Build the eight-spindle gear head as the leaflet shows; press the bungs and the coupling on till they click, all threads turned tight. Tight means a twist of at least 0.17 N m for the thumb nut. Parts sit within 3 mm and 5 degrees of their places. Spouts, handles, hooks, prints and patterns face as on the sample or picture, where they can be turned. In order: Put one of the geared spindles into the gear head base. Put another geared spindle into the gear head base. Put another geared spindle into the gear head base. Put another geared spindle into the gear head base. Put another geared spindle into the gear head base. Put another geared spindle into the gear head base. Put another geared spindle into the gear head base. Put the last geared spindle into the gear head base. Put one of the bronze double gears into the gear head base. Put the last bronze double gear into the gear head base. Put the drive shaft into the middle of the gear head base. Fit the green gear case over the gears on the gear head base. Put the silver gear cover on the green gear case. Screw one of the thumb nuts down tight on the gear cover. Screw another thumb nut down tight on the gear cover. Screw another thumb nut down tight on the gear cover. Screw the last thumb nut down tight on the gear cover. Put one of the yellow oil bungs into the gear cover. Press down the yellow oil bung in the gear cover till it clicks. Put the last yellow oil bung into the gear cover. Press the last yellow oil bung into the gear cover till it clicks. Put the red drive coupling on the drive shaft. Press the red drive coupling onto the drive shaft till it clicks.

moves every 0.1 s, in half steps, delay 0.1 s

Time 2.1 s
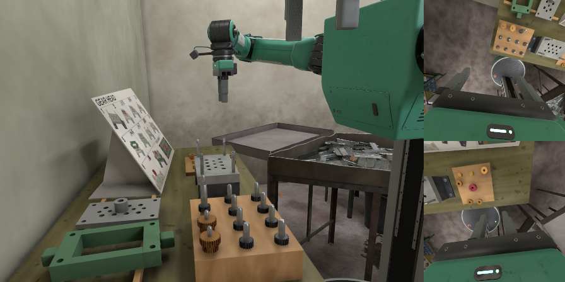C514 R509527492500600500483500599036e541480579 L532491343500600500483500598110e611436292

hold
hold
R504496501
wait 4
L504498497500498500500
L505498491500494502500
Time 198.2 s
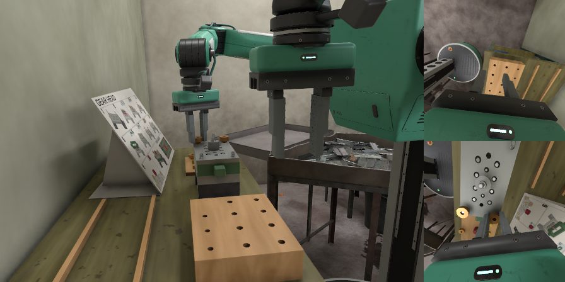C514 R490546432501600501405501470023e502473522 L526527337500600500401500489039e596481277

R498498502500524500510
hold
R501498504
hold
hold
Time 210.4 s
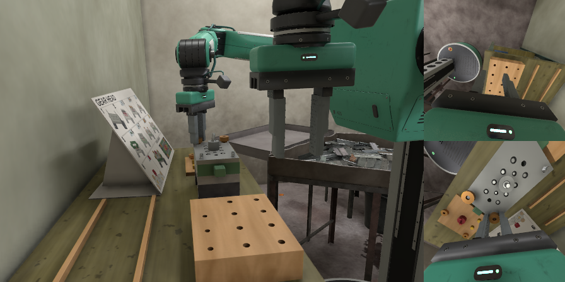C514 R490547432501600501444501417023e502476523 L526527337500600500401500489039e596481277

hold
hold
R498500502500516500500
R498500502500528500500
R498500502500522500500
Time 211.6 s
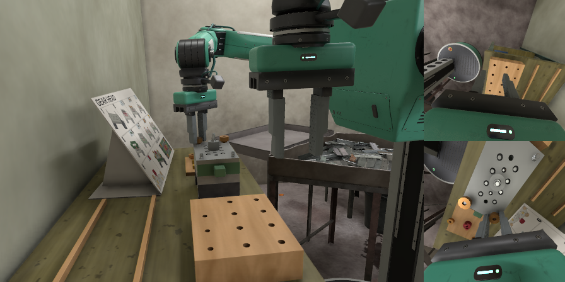C514 R490547432501600501433501426025e502476523 L526527337500600500401500489039e596481277

hold
hold
hold
hold
R503490504
R501480504
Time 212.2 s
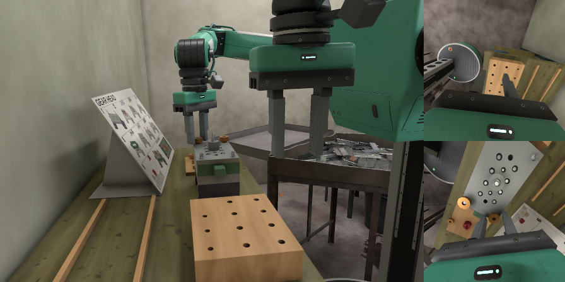C514 R490546432501600501433501426036e502475523 L526527337500600500401500489039e596481277

R504470510500492502500
R509464517500478502500
R518472531500454500500
R529488550500428500500
R533498561500412500500
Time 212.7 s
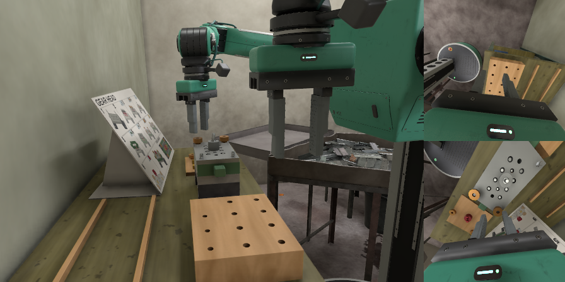C514 R494539439500600501461501408036e505473530 L526527337500600501401500489039e596481277

R536502565500404500500
R538512566500402500500e525516563
R538524566500400500500e527520562
R538542566502400500500e527532560
R536562567502400500500e529540558
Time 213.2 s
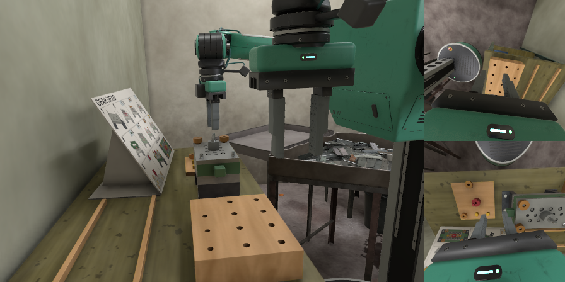C514 R502543455500600501543500410036e512479548 L526527337500600501401500489039e596481277

R536572565500402500500e532544555
R535572563500402500500e534538555
R532564557500412500500
R529554548500428500500
R520536531500452500500
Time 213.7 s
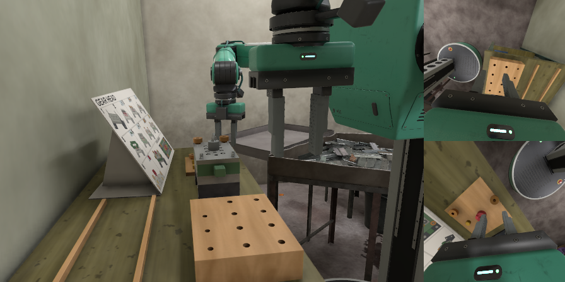C514 R512564472500600500598500482036e522489563 L526527338500600500401500489039e596481277

R509516517500474500500
R505506505
hold
hold
hold
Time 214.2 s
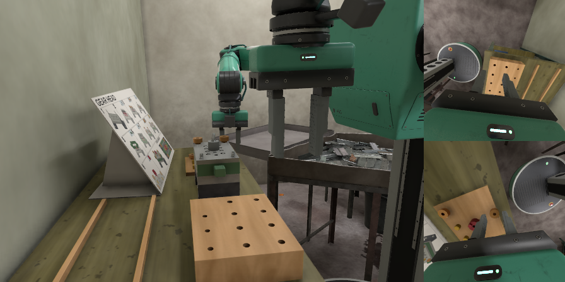C514 R514566474500600500600500494036e523490564 L526527337500600500401500489039e596481277

R500498502500500500500
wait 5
R502500500
hold
R502498500
hold
hold
R502504500500504500500
R502512500500508500500
R502522500
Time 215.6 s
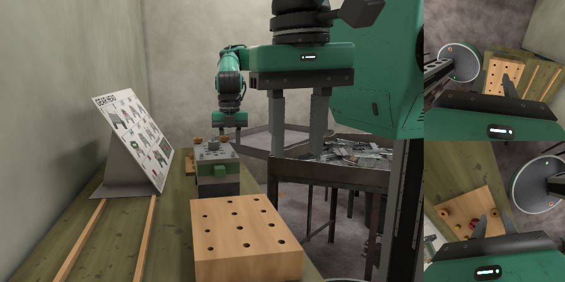C514 R513567474500600500600500491036e523491564 L526527337500600500401500489039e596481277

R502528500
R502522502
R502512502500500500464
hold
hold
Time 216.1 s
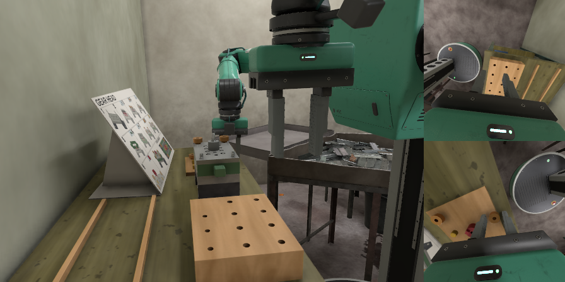C514 R514572474500600501599500490023e522494563 L526527338500600500401500489039e596481277

hold
hold
R502486500500498500500
R501470496500494500500
R500444478500474500500
R501420457500448500500
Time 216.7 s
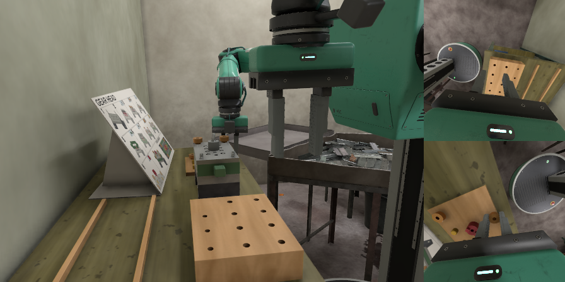C514 R513566472500600500600500499023e521491562 L526527338500600500401500489039e596481277

R501408435500422500500e459444440
R500408417500402500500
R500416411502394500500
R500430411500392500500
R498456411498390500500e459480408
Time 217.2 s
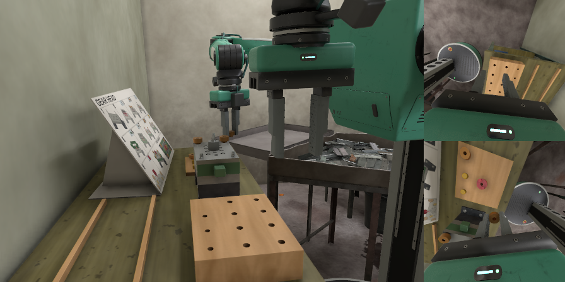C514 R513544452500600501570499571023e509478542 L526527337500600500401500489039e596481277

R498480411500390500500e461490405
R500494411500392500500e465504403
R500498409498392500500e470514410
R498500411498390500500e476512413
R499498413500390500500e482508410
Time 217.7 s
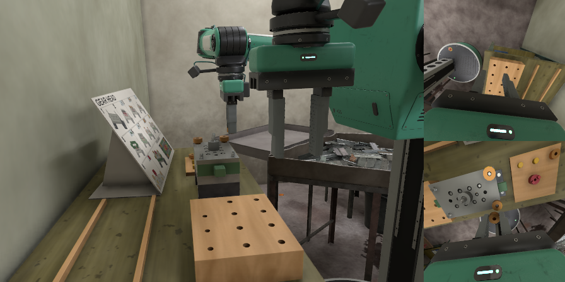C514 R512541424501600501464499593023e500478516 L526527337500600500401500489039e596480277

R499498413500392500500
R497498415498396500500
R498500429498412500500
R501500447498432500500
R501506471498458502500
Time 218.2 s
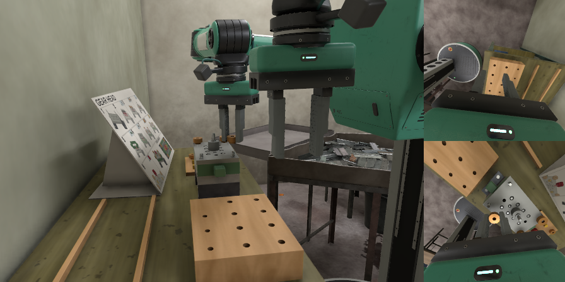C514 R511541403501600501405501532023e498481495 L526527337500600500401500489039e596481277

R500510490500482502500
R502508500500494500500
R502502502
hold
hold
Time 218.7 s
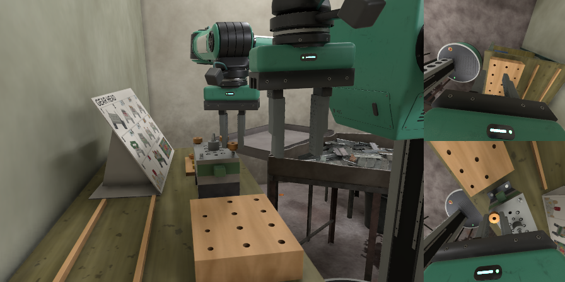C514 R511543401500600501403500524023e497483493 L526527337500600500401500489039e596481277

hold
hold
hold
R501498504
hold
R503498504
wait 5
R501500504
R501504504
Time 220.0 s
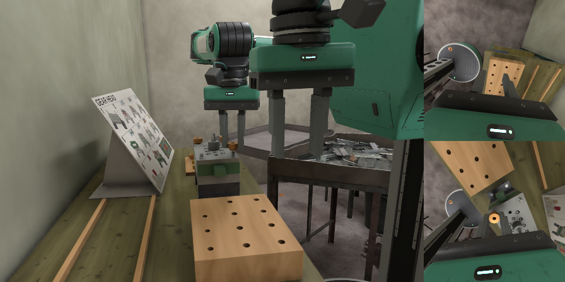C514 R511543402500600501403500524023e497483493 L526527337500600500401500489039e596481277

R500506502
R502508502
R502508502
R500508502
R500506502
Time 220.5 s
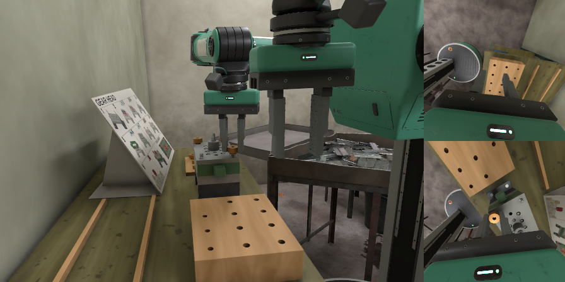C514 R511545402501600501403500524023e497484493 L526527337500600500401500489039e596481277

R500504502498508500500
R500504502498548500500
R500504502500590500500e501492496
R500504502500610500500
R500504502498614502500
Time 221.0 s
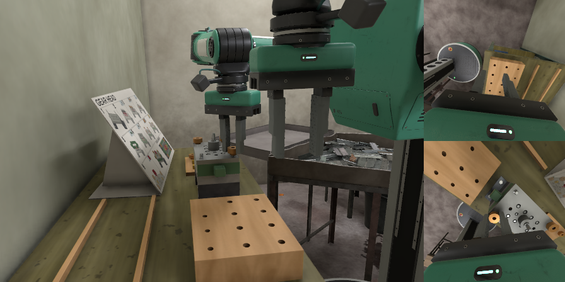C514 R511545402501600501439500579023e498483493 L526527337500600500401500489039e596481277

R500504502498614500500
R500504502500614500500
R500504502500614500500
R500504502498614500500
R500504502500614502500e501488496
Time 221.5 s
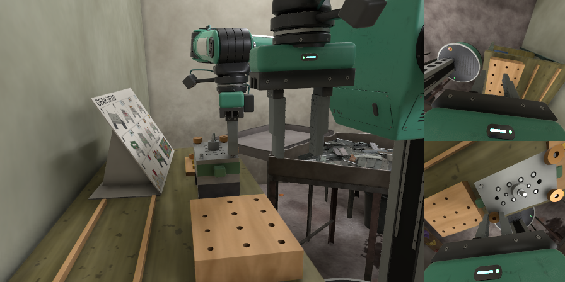C514 R511545402501600501540499592023e498481493 L526527337500600500401500489039e596481277

R500504502500614500500
R500502502500614500500
R500502502500614500500
R500502502500614500500e502488498
R500502502500614500500
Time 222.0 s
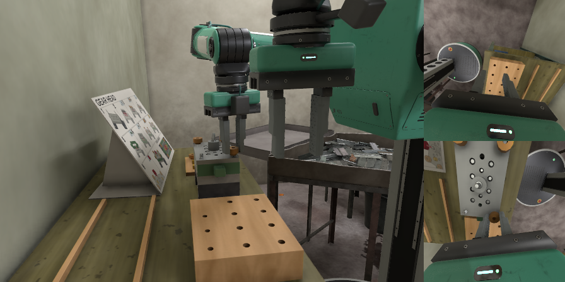C514 R511545402501600501598499519023e498478493 L526527337500600500401500489039e596481277

R500502502500614500500
R500502502500614500500
R500502502500614500500
R500502502500614500500e503484495
R500502502500616500500
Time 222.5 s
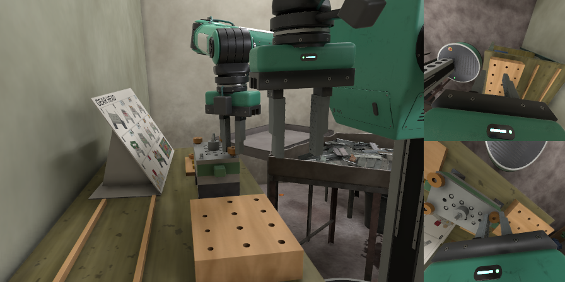C514 R511545402500600501564500423023e499474492 L526527337500600500401500489039e596481277

R500502502500614500500
R500502502500614500500
R500500502500614500500
R500500502500614500500e505480495
R500500502500614500500
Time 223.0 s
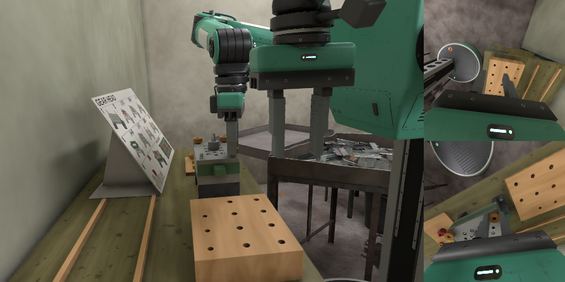C514 R511545402500600501453501412023e500469491 L526527337500600500401500489039e596481277

R500500502500614500500
R500500502498606500500
R500500502498566500500
R500500502500524500500
hold
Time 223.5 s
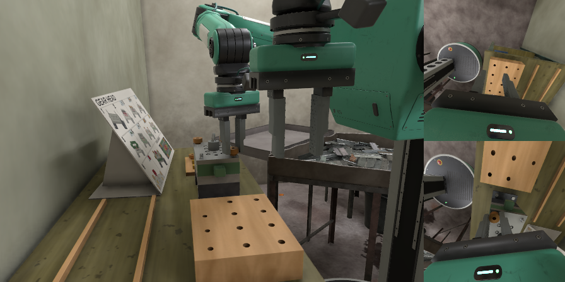C514 R511545402500600501411501455023e501465490 L526527337500600500401500489039e596481277

hold
hold
R500500502498500500510
hold
hold
hold
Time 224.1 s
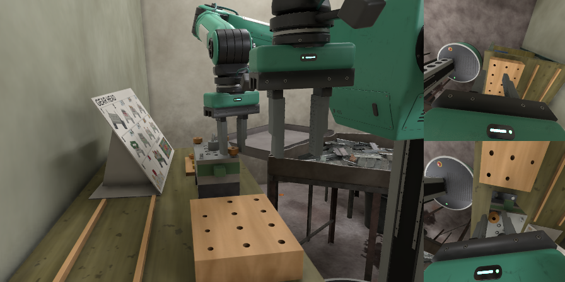C514 R510546402500600500411501455033e501465491 L526527337500600500401500489039e596481277

R502498502500474500500
R502498502500428502500
R502498502500396502500
R503498504500384500500
R501498504500382500500
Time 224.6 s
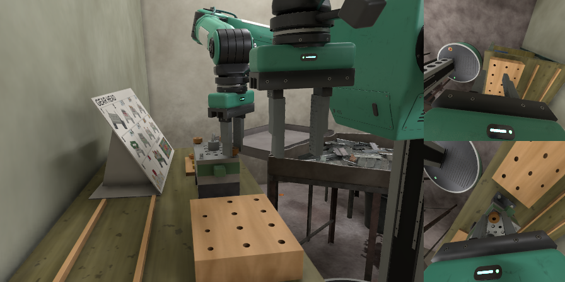C514 R511546402500600500471500404033e500469492 L526527337500600500401500489039e596481277

R500500502500384500500e496516501
R502498502500384500500
R502498502500384502500
R500500502500384502500
R501498504500384500500
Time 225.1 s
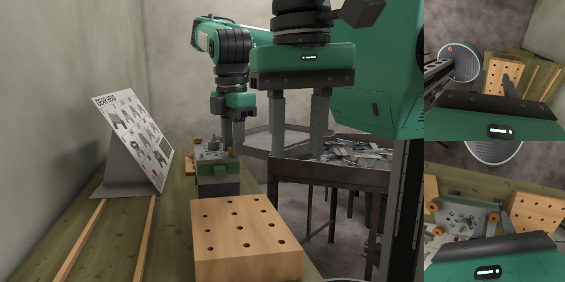C514 R511546402500600501572501431033e499474492 L526527337500600500401500489039e596481277

R503498504500384500500
R502500502500384500500
R502498502500384500500e498510500
R502498502500384500500
R502498502500384500500
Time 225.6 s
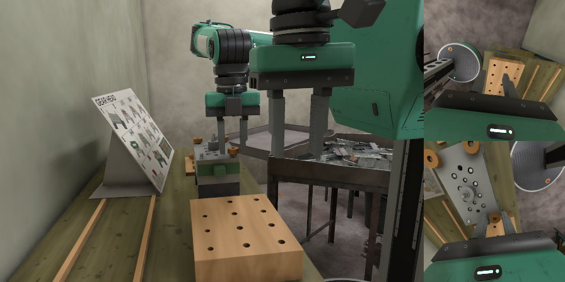C514 R511546402500600501597500523033e498477493 L526527337500600500401500489039e596480277

R502500502500384500500
R501498504500384500500
R500498502500384500500
R502498502500384500500e499510496
R502498502500384500500
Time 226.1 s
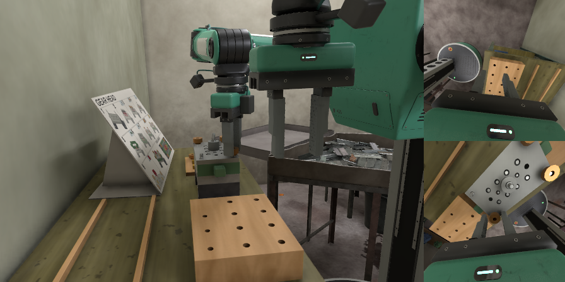C514 R511546402500600501523499597033e498481493 L526527337500600500401500489039e596481277

R502498502500384500500
R503498504500384500500
R501498504500382500500e500506498
R500500502500384500500
R502500502500384500500
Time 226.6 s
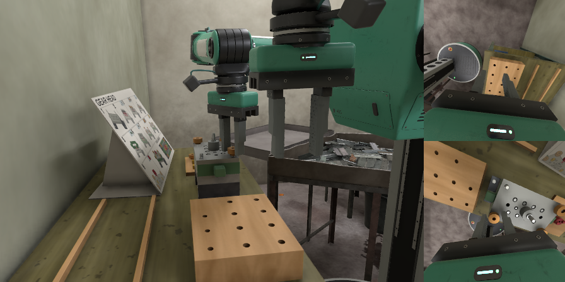C514 R511546402501600501416500555033e497483493 L526527337500600500401500489039e596481277

R502498502500384502500
R502498502500410502500
R502498502500456500500
R502498502500490500467
hold
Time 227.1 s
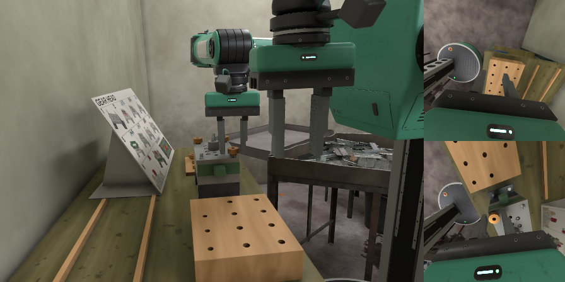C514 R511546401500600501400500505033e497485493 L526527337500600500401500489039e596481277

hold
hold
R501498504498526500500
R501498504498574500500e500494502
R501498504500606500500
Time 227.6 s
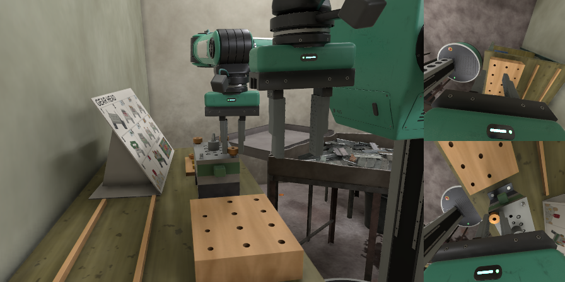C514 R511546401500600501405500531023e497484493 L526527337500600501401500489039e596480277

R501498504500616500500
R500498502498616500500
R500498502498616500500e502488498
R502498502498616500500
R502498502498616500500
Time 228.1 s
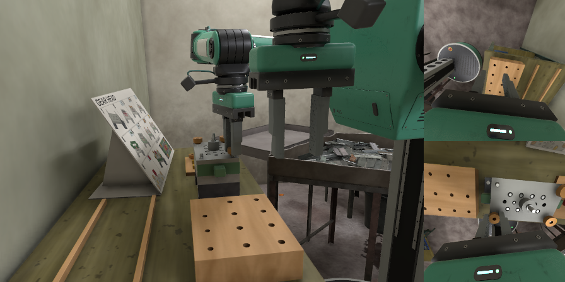C514 R511546402500600501496499600023e498482493 L526527337500600500401500489039e596481277

R502498502498616500500
R502498502498616500500
R502498502498616500500
R502498502498616500500e502488498
R502498502498616500500
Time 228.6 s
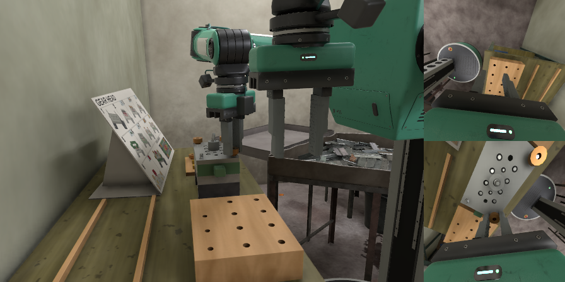C514 R511546402501600501588499548023e498479493 L526527337500600500401500489039e596481277

R500498500500616500500
R500498500500616500500
R500498500498616502500
R500498500500618502500e503482495
R500498500500616500500
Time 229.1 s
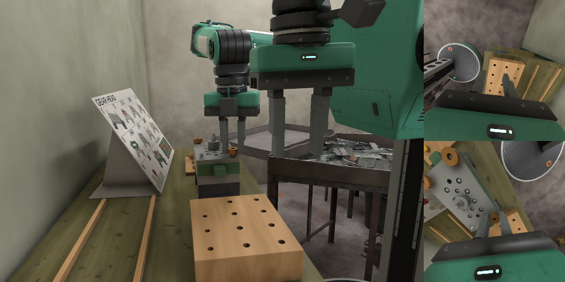C514 R511546402501600501582500443023e498476492 L526527337500600500401500489039e596481277

R500498500500616502500
R500498500500616502500
R498498500500616500500
R498498502500618500500e505478493
R498498502500618502500
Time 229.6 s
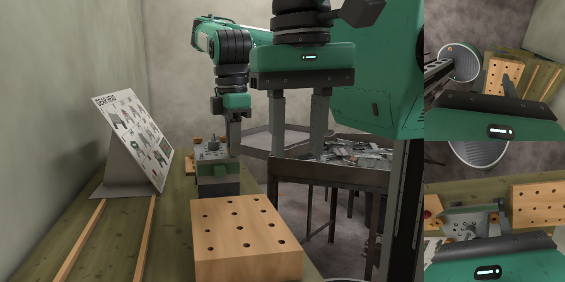C514 R511546402501600500486501401023e499471492 L526527337500600500401500489039e596481277

R498498502500616500500
R498498502500616500500
R498498502500616500500
R498498502500590500500
R500498502500542500500
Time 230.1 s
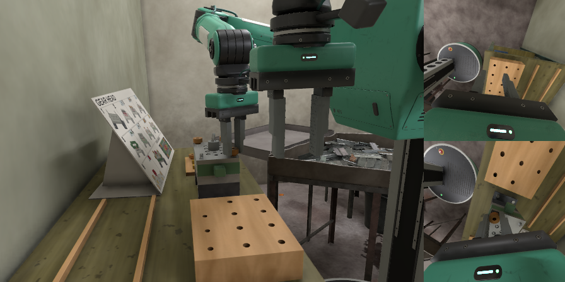C514 R511546401500600500411501454023e501466491 L526527337500600500401500489039e596481277

R500498502500510500510
hold
R500498502500500500500
hold
R503498504
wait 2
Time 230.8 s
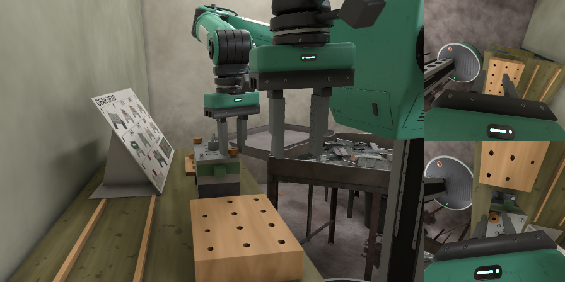C514 R511546402500600501411501455033e501466491 L526527337500600500401500489039e596481277

hold
R502498502500452500500
R502498502500404500500
R500500502500388500500
R500500502500386502500e496518501
R503498504500384502500
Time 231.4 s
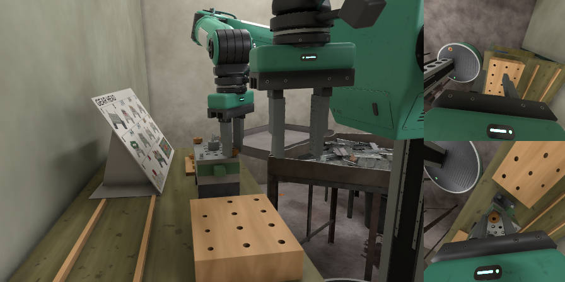C514 R511546401501600501459501409033e500470491 L526527337500600500401500489039e596481277

R503498504500384500500
R500498502500386500500
R500498502500386500500
R502498502500386500500e496516503
R502498502500386500500
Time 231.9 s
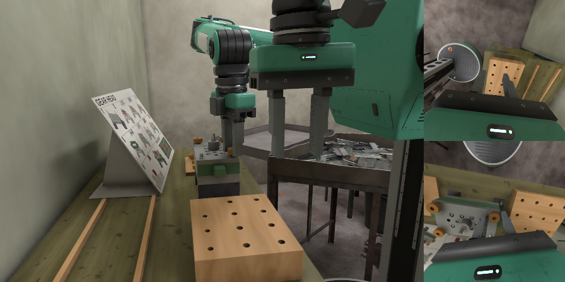C514 R511546401500600501562501422033e499475492 L526527337500600500401500489039e596481277

R501498504500386500500
R501500504500384500500e498512500
R502500502500384500500
R502498502500386500500
R502498502500386500500
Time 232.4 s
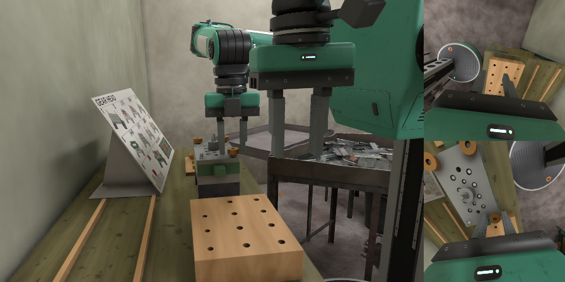C514 R511546401500600501596500530033e498478492 L526527337500600500401500489039e596481277

R501498504500386500500
R502498502500386500500
R502498502500386500500
R502498502500384500500e500506498
R500498502500384500500
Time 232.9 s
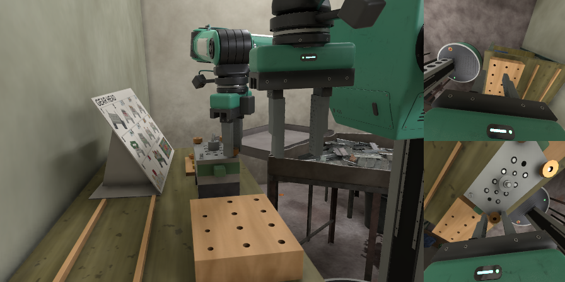C514 R511546401500600501518499598033e498481493 L526527337500600500401500489039e596481277

R503498504500386500500
R503498504500386500500
R502498502500386500500
R500500502500394500500
R500500502500434500500
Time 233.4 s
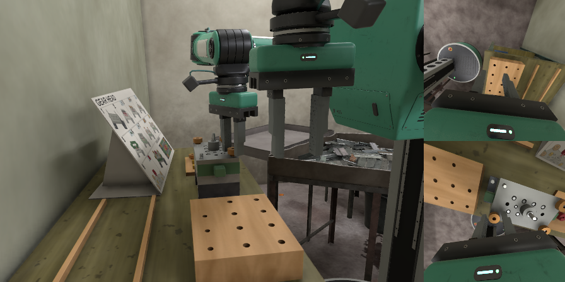C514 R511546402500600500422500563033e497484493 L526527337500600500401500489039e596481277

R502498502500476500467
hold
hold
hold
R501498504500510500500
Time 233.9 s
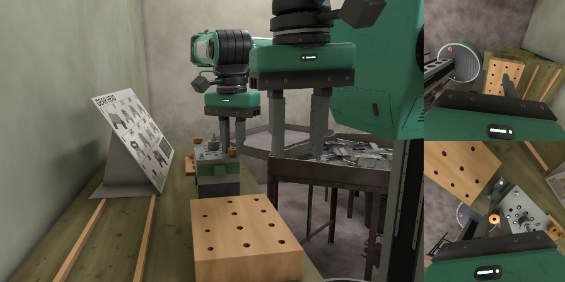C514 R511546401501600501416500555023e497485493 L526527337500600500401500489039e596481277

R501498504500550500500e501490496
R501498504500592502500
R501498504500610500500
R502498502500614500500
R502498502500614500500
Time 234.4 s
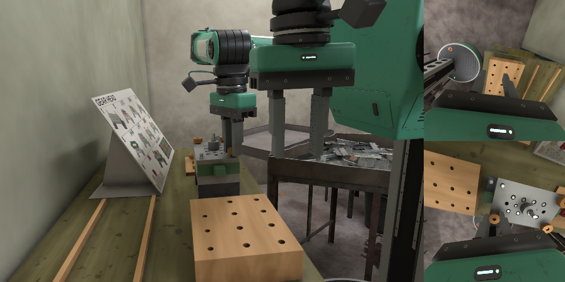C514 R511546402500600501481500598023e497482493 L526527337500600500401500489039e596481277

R502498502500614500500
R502498502500614500500e502486498
R502498502500616500500
R502498502500616500500
R502498502500614500500
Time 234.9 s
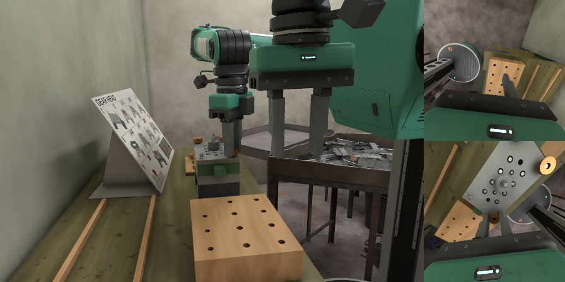C514 R511546402500600501571499570023e498479493 L526527337500600500401500489039e596481277

R502498500500614500500
R500498500500614500500
R500498500500614500500
R500498500498614500500e502486500
R500498500498614500500
